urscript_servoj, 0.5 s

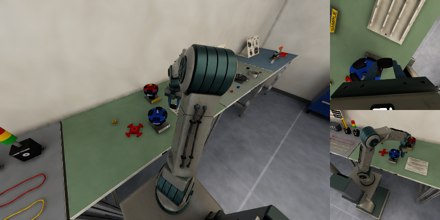R joints 71 13 36 110 -9 59 29, 394 -276 164, 1 -1 -100, -87 -49 0, 43. Torso joints 467. Base. Camera -11 100 634, 58 -44 -69, -60 -80 0
servoj([1.2320, 0.2305, 0.6230, 1.9129, -0.1572, 1.0326, 0.5124])
rq_move(155)
set_torso([0.467])
set_base([0.000, 0.000, 0.0000])

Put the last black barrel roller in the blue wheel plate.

servoj([1.1320, 0.0645, 0.7209, 2.0612, -0.0485, 1.0251, 0.4399])
rq_move(185)
set_base([0.000, 0.000, 0.0003])
